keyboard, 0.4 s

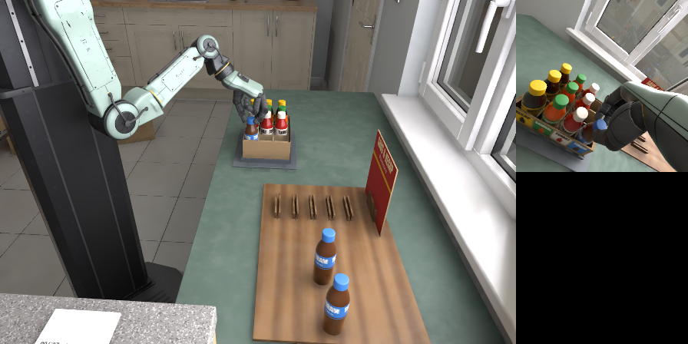R -18 529 1121, 5 100 0, 99 -5 -11, 18, tips 19 36 149, 31 73 150, 7 74 150, -14 52 68. Base. Camera 1467, 1 55 83, 100 -1 0

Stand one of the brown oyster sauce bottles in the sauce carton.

> r3 z6 thumb 0 -7 1 index 1 6 1 middle 0 6 1 ring 0 -1 1
